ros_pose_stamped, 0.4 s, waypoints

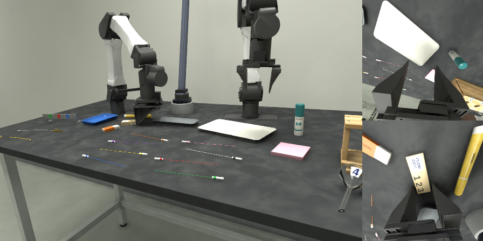R 204 -114 13, -1 -3 -100, -96 -27 1, 41. L 256 339 143, 3 -5 -100, -2 100 -5, 64. Camera 1081 385 280, -90 -33 -27, -33 94 -7
right_pose: {position: {x: 0.2036, y: -0.1144, z: 0.0127}, orientation: {x: 0.797, y: -0.604, z: 0.006, w: 0.013}}
right_gripper: {position: 0.0414}
left_pose: {position: {x: 0.2559, y: 0.3389, z: 0.1428}, orientation: {x: -0.012, y: 1.000, z: -0.024, w: 0.017}}
left_gripper: {position: 0.0637}

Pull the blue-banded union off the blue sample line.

right_pose: {position: {x: 0.2137, y: -0.1028, z: 0.0459}, orientation: {x: 0.792, y: -0.611, z: -0.005, w: 0.001}}
right_gripper: {position: 0.0412}
left_pose: {position: {x: 0.2843, y: 0.3182, z: 0.1437}, orientation: {x: -0.117, y: 0.991, z: -0.057, w: 0.021}}
left_gripper: {position: 0.0422}
